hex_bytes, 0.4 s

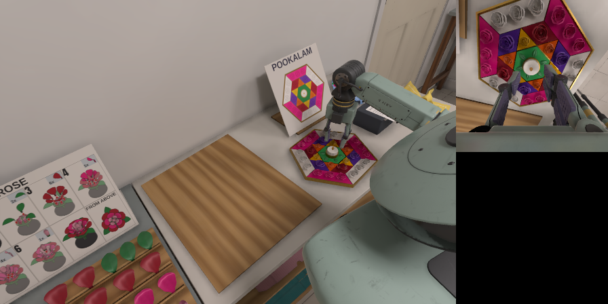R 304 668 729, 0 100 0, 83 0 -56, 44. Base. Camera 761, -8 68 72, 99 12 0

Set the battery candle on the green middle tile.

7559FB47480080080055F800800800
